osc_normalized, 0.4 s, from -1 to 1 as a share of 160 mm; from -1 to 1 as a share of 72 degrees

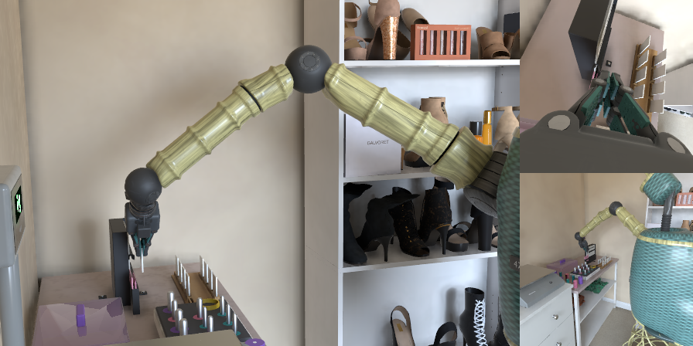R 830 -661 180, -5 -63 -77, -100 7 0, 3. Base. Camera 1083 946 605, -34 -93 -15, -94 34 -1

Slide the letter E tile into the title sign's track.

[0.109, -0.021, 0.000, 0.002, -0.001, -0.004, 0.99, 0.000, 0.000, 0.000]
